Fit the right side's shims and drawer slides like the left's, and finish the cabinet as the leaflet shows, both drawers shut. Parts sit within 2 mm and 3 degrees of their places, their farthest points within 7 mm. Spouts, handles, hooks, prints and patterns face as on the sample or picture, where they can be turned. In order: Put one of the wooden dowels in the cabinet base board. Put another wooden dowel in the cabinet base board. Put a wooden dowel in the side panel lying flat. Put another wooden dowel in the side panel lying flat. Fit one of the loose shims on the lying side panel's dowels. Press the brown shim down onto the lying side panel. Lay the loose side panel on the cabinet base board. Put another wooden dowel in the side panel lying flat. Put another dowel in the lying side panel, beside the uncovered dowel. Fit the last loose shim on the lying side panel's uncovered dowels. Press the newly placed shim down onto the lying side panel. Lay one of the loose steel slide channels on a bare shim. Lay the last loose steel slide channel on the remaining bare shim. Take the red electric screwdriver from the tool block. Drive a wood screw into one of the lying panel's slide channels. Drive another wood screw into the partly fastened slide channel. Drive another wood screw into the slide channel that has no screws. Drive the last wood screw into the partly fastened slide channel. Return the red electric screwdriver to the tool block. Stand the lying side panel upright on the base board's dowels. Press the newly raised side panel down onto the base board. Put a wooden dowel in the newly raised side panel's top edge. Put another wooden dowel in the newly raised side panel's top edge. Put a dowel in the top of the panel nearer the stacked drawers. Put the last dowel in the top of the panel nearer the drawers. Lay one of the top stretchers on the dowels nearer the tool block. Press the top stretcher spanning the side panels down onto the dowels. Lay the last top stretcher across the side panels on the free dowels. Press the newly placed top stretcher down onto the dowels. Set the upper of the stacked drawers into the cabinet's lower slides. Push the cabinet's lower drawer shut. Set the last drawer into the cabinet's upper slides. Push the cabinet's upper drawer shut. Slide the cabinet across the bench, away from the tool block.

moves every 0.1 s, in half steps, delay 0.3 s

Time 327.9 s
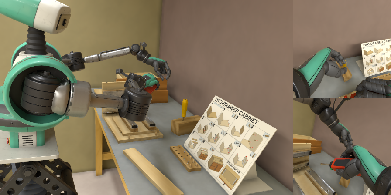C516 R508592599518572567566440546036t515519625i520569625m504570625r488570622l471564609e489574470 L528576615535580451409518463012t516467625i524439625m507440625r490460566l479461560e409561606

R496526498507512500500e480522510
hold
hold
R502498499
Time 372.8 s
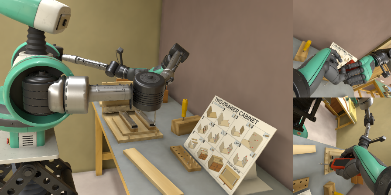C516 R513577546514591538404503529036t515519625i521569625m505570625r489570622l472564609e501550451 L509567561553517417416501446010t517471606i518435608m507456574r490460566l479461560e381554611

B502545516
B502551518
B503555520
B503558521
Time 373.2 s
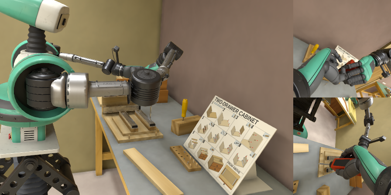C516 R506577565513591539403503526036t515519625i521569625m505570625r489570622l472564609e497550468 L501567579556516419418501443010t517471606i518435608m507456574r490460566l479461560e372554624

B503559521
B503559521
L497498500 B503556520
B502552519
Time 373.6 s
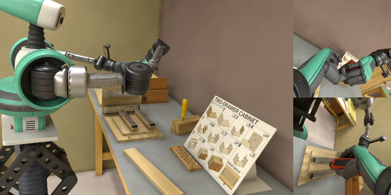C516 R491577597510591539402503519036t515519625i521569625m505570625r489570622l472564609e490550496 L485567611561516423422501438010t517471606i518435608m507456574r490460566l479461560e356554644

B502546517
B502540514
B502532511
B502523508
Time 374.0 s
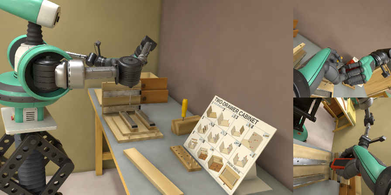C516 R479577619509592539401503514036t515519625i521569625m505570625r489570622l472564609e482550522 L472567633565516426425501434010t517471606i518435608m507456574r490460566l479461560e339553662

B501512505
hold
hold
hold
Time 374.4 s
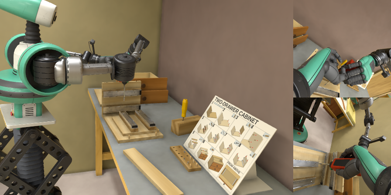C516 R472577631508592539401503512036t515519625i521569625m505570625r489570622l472564609e478550534 L465567645567516427426501432010t517471606i518435608m507456574r490460566l479461560e332553670

hold
hold
L512500529507498500500
L530498550514494499500
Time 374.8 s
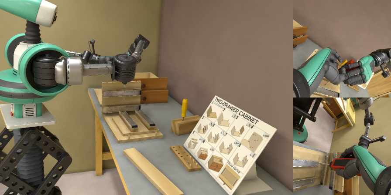C516 R473577630508591540401503512036t515519625i521569625m505570625r489570622l472564609e478550533 L466567643567516428426501432010t517471606i518435608m507456574r490460566l479461560e332553669

L545496571520492497500
R502494496 L552500583526490498500
R502484499500506500500 L549498596529488498500
R500470503500512500500 L540498600530486500500
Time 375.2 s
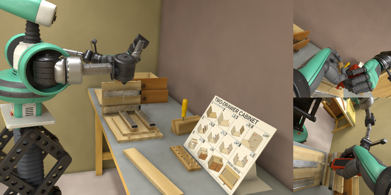C516 R473577630508591540401503512036t515519625i521569625m505570625r489570622l472564609e478550533 L471567653569522431429508430010t517471606i518435608m507456574r490460566l479461560e337550671

R494462515500518500500 L512496596533486500500
R489464526500524500500 L481498584536486501500
R485494536500528500500 L443506565536486501500
R486526538500530500500 L422516546533486500500
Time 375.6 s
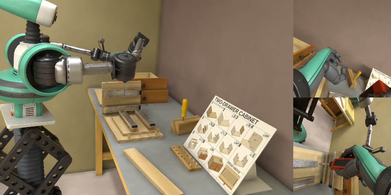C516 R473571632511592539402503521036t515519625i521569625m505570625r489570622l472564609e478548533 L479567675575537446436526428010t517471606i518435608m507456574r490460566l479461560e345545672

R490538527502526499500 L437522522523490500500
R496534511502518499500 L466528508516494501500
R500530500500512500500e505506484 L486530501511496502500
R503530498500510500500 L488530501511496502500
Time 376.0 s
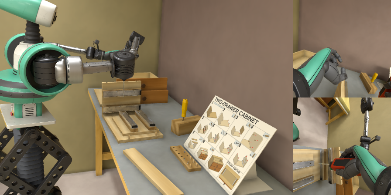C516 R470576639519591536408503540036t515519625i521569625m505570625r489570622l472564609e477549535 L466571684579547461441540429010t517471606i518435608m507456574r490460566l479461560e333549670

R499526498502510499500 L487528502511496502500
R497528500500512500500 L485530504511496502500
R496526501500510500500 L490534500513496500500
R497528500500508500500 L494542499513496500500
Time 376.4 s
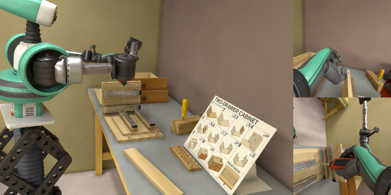C516 R471582638521592534411504546036t515519625i521569625m505570625r489570622l472564609e478550533 L464577685579551466443544431010t517471606i518435608m507456574r490460566l479461560e329556669

R499526498500506500500t504545482i499476492r499494499 L497548500511496502500
R502526499500506500500 L499548498511496502500
R499526498502506499500 L498556497514494502500
R499530498 L499580496520492503500
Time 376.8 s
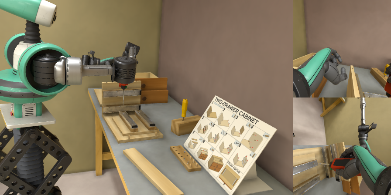C516 R471588639523592532414504552036t516519625i521569625m505570625r488569622l472564609e478553531 L462586685580554473444549433010t517471606i518435608m507456574r490460566l479461560e328564667

R499524498 L499602496525490504500
R499514498 L499612496526488505500e507606452
Re500494500 L499612496526488505500e511602444
Rt501544483i499475491r501494498 L501610494528488507500
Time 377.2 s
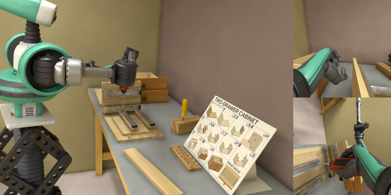C516 R471594638525591532416504554036t517519625i521570626m504570625r487569622l472564609e479556530 L462602685579559485446557438010t517471606i518435608m507456574r490460566l479461560e328580662

R500494500500500500500 L499604496526490505500
L499588496522492506500
L500564497516494505500
L502532499510496503500
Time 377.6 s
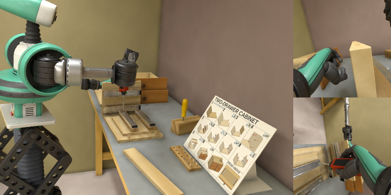C516 R471595639525591532416504554036t516519625i521570626m504570625r488569622l472564609e479555530 L462625686577564503448565445010t517471606i518435608m507456574r490460566l479461560e331601649

hold
hold
hold
hold
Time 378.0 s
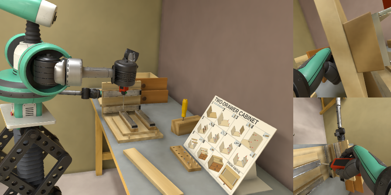C516 R471595639525592532416504554036t516519625i521570626m504570625r488569622l472564609e479555530 L462635685575565510448568448010t517471606i518435608m507456574r490460566l479461560e334609641

hold
L500496497
hold
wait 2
R499504496
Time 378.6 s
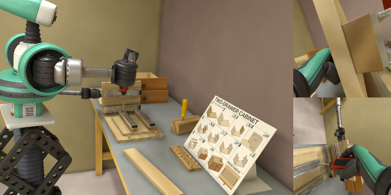C516 R471595639525592532416504554036t516519625i521570626m504570625r488569622l472564609e479555530 L462634685575565510448568448010t517471606i518435608m507456574r490460566l479461560e334608641

R500510493t500544482r500495499
R499512496
R499508498
R497506500
R499502498
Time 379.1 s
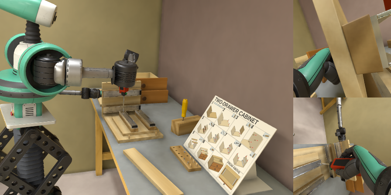C516 R471597638525592532416504554036t516519625i521570625m504570625r488569622l472564609e479556530 L462634685575565510448568448010t517471606i518435608m507456574r490460566l479461560e334608641

hold
hold
hold
R499498498
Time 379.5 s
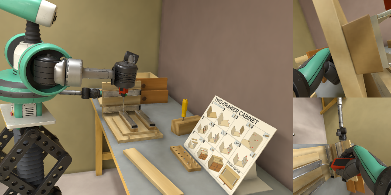C516 R471598638525592532416504554036t516519625i521570625m504570625r488569622l472564609e479557530 L462634685575565510448568448010t517471606i518435608m507456574r490460566l479461560e334608641

R499500498
hold
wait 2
R500498500
R500500500
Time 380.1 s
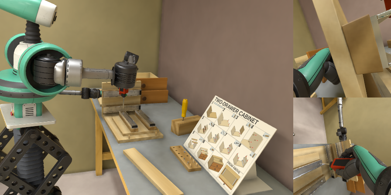C516 R471599638525592532416504554036t516519625i521570625m504570625r488569622l472564609e479557529 L462634685575565510448568448010t517471606i518435608m507456574r490460566l479461560e334608641

hold
R499500498
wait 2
R499498498
R500500500
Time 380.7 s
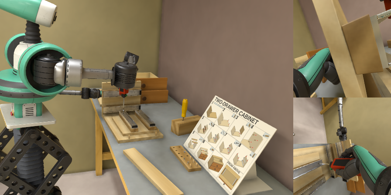C516 R471599638525592532416504554036t516519625i521570625m504570625r488569622l472564609e479557529 L462634685575565510448568448010t517471606i518435608m507456574r490460566l479461560e334608641

hold
hold
R499498498
hold
hold
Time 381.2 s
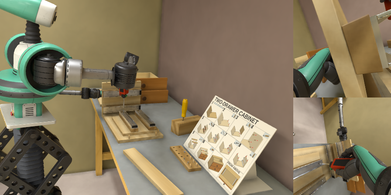C516 R471600638525592532416504554036t516519625i521570625m504570625r488569622l472564609e479558530 L462634685575565510448568448010t517471606i518435608m507456574r490460566l479461560e334608641

hold
hold
R499500498
Rt500544483r500493498
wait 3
R500498500
hold
hold
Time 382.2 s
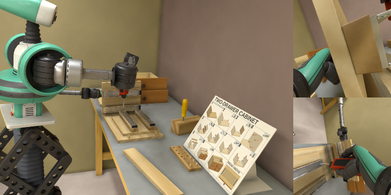C516 R471600638525592532416504554036t515519625i521569625m504570625r487569622l472564609e479558529 L462634685575565510448568448010t517471606i518435608m507456574r490460566l479461560e334608641

hold
R499498498
R499500498
hold
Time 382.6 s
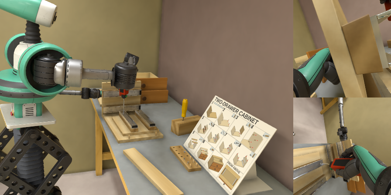C516 R471600638525592532416504554036t515519625i521569625m504570625r487569622l472564609e479558529 L462634685575565510448568448010t517471606i518435608m507456574r490460566l479461560e334608641

hold
hold
R500500500
hold
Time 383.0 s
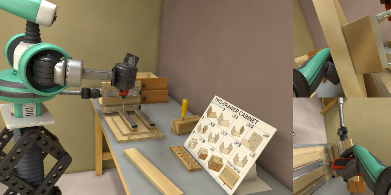C516 R471600638525592532416504554036t515519625i521569625m504570625r487569622l472564609e479558529 L462634685575565510448568448010t517471606i518435608m507456574r490460566l479461560e334608641

hold
hold
R497500500
hold
Rt500544483l500498499
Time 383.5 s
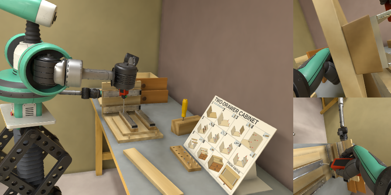C516 R471601638525592532416504554036t515519625i521569625m504570625r487569622l472564609e479558529 L462634685575565510448568448010t517471606i518435608m507456574r490460566l479461560e334608641

hold
hold
R498500501500516500500
R497498502500528500500
R498498501500522500500
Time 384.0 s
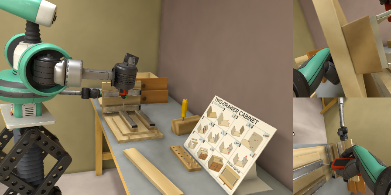C516 R471601638525592532416504554036t515519625i521569625m504570625r487569622l471564608e479558529 L462634685575565510448568448010t517471606i518435608m507456574r490460566l479461560e334608641

hold
R500498500500502500500
hold
hold
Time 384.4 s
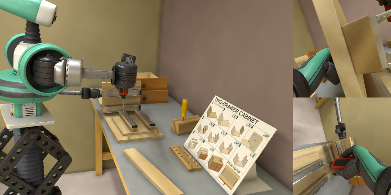C516 R471601638529592528424504565036t514519625i521569625m504570625r487569622l471564608e479557528 L462634685575565510448568448010t517471606i518435608m507456574r490460566l479461560e334608641

R498500501500516500500e502486499
R497500502500528500500
R497498502500522500500
hold
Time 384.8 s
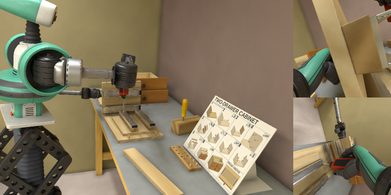C516 R471601638530592527427504568036t514519625i521569625m504570625r487569622l471564608e479556528 L462634685575565510448568448010t517471606i518435608m507456574r490460566l479461560e334608641

hold
hold
R500500503500516500500t501544483r501493498l502499500
R498500504500528500500
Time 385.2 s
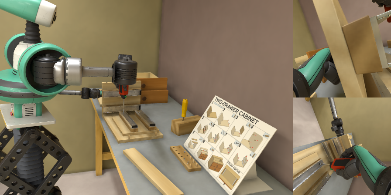C516 R471601638532592524434504575036t514519625i521569625m504570625r487569622l471564608e480554528 L462634685575565510448568448010t517471606i518435608m507456574r490460566l479461560e334608641

R497498502502522499500
hold
R502500499500502500500
hold
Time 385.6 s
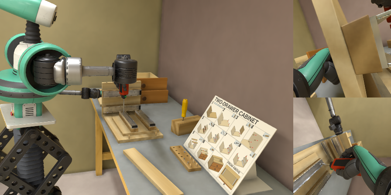C516 R471601639535591520444504583036t514519625i521569625m504570625r488570622l472564609e480552528 L462634685575565510448568448010t517471606i518435608m507456574r490460566l479461560e334608641

R500498500500504500500
R500498503500516500500e498484507
R498500504500526500500
R498500501500522500500
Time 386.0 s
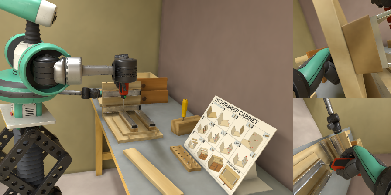C516 R471601639536591519445504584036t514519625i521569625m504570625r488570622l472564609e480552528 L462634685575565510448568448010t517471606i518435608m507456574r490460566l479461560e334608641

L500500500
R500500500
Rt503544483r501494498
R500500500500502500500
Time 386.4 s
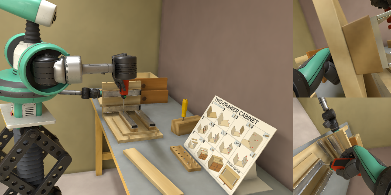C516 R471601639538591514457504590036t514519625i521569625m504570625r488570622l472564609e479549529 L462634685575565510448568448010t517471606i518435608m507456574r490460566l479461560e334608641

R500500503500516500500
R501500504499528498500
R501500504499522498500
hold
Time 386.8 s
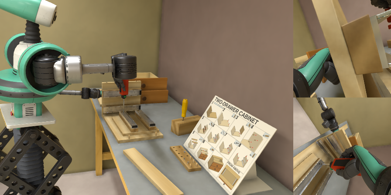C516 R471601639538591513461503592036t514519625i521569625m504570625r488570621l472564609e479549530 L462634685575565510448568448010t517471606i518435608m507456574r490460566l479461560e334608641

R500500500
R499500498500500500500
R500500500500502500500
R500500503500516500500e496490508
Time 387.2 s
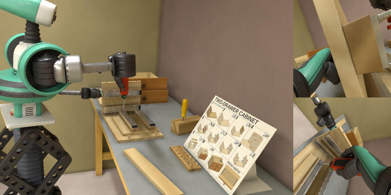C516 R471601640540591509470504595036t514519625i521569625m504570625r488570621l472564609e478548532 L462634685575565510448568448010t517471606i518435608m507456574r490460566l479461560e334608641

R499498506500528500500
R498498504500522500500
hold
hold
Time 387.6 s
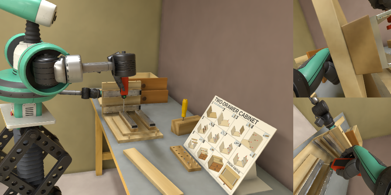C516 R471601640540591505480504598036t514519625i521569625m504570625r488570621l472564609e477546534 L462634685575565510448568448010t517471606i518435608m507456574r490460566l479461560e334608641

hold
R501500502500516500500
R501500504500530500500
R500500503500524500500
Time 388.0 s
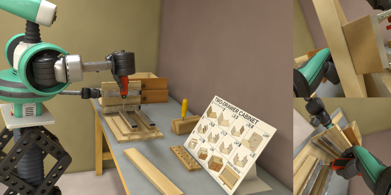C516 R471601640541591504484504599036t514519625i521569625m504570625r488570621l472564609e477546534 L462634685575565510448568448010t517471606i518435608m507456574r490460566l479461560e334608641

Rt504544483r500495499
hold
hold
R500496500
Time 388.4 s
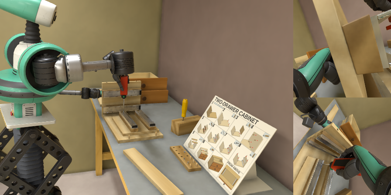C516 R471601641541591498498503600036t514519625i521569625m504570625r488570621l472564609e476546537 L462634685575565510448568448010t517471606i518435608m507456574r490460566l479461560e334608641

R500494500
hold
hold
hold
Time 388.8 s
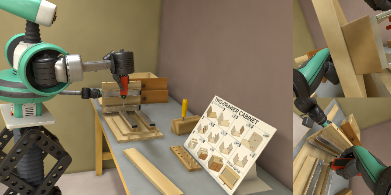C516 R471601640541591498497503600036t515519625i521569625m504570625r488570621l472564609e476546537 L462634685575565510448568448010t517471606i518435608m507456574r490460566l479461560e334608641

hold
hold
hold
R499494498
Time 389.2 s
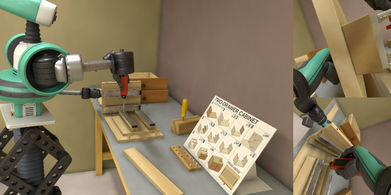C516 R471600640541591498498503600036t516519625i521569625m504570625r488570621l472564609e476546537 L462634685575565510448568448010t517471606i518435608m507456574r490460566l479461560e334608641

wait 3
R500500500499500498500
hold
R498500501
R499500498
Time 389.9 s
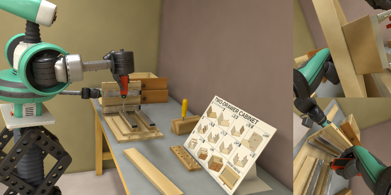C516 R471600640541591498498503600036t516519625i521569625m504570625r488570621l472564609e476546537 L462634685575565510448568448010t517471606i518435608m507456574r490460566l479461560e334608641

R499502498
hold
R500502500
R500504500
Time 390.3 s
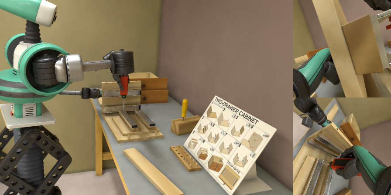C516 R471600640541591498498504600036t516519625i521569625m504570625r488570621l472564609e476546537 L462634685575565510448568448010t517471606i518435608m507456574r490460566l479461560e334608641

hold
R499506498
hold
R502508499
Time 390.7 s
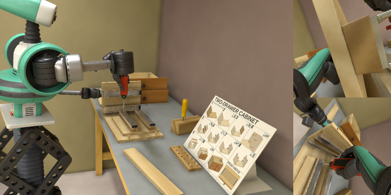C516 R471601641541591498497504600036t515519625i521569625m504570625r488570621l472564609e476546537 L462634685575565510448568448010t517471606i518435608m507456574r490460566l479461560e334608641

R502510499
hold
R502512499
R502514499
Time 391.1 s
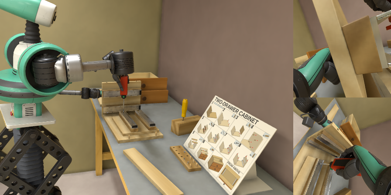C516 R471601641541591498497503600036t515519625i521569625m504570625r488570621l472564609e476546537 L462634685575565510448568448010t517471606i518435608m507456574r490460566l479461560e334608641

hold
R502514499
R502516499
hold
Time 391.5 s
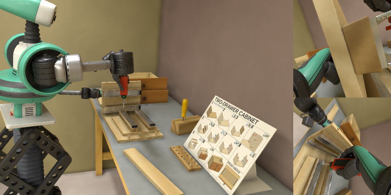C516 R471601641542591498497503600036t514519625i521569625m504570625r488570621l472564609e476546537 L462634685575565510448568448010t517471606i518435608m507456574r490460566l479461560e334608641

R503518498
R503518498
R503520498
hold
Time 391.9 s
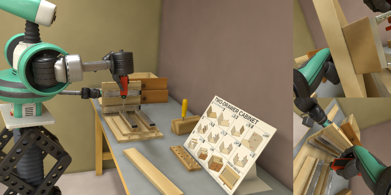C516 R471601641542591498497503600036t514519624i521569625m504570625r488570621l471564609e476547537 L462634685575565510448568448010t517471606i518435608m507456574r490460566l479461560e334608641

R503520498t506545483i499477492l502497500
R503522498
hold
R503522498t507545483l502498499
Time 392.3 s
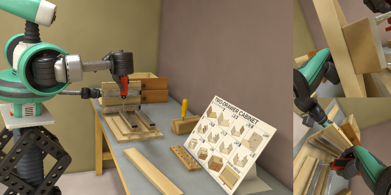C516 R471602641542591499497503600036t513519624i521569625m504570625r488570621l471565609e476547537 L462634685575565510448568448010t517471606i518435608m507456574r490460566l479461560e334608641

Re500502500
hold
hold
Rt508545483r500495499l502497500
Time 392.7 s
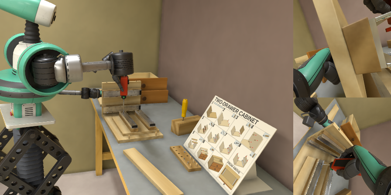C516 R471602641542591499497503600036t513519624i521569625m504570625r488571621l471565609e476547537 L462634685575565510448568448010t517471606i518435608m507456574r490460566l479461560e334608641

hold
hold
Rt509545483l502499499
R503518498
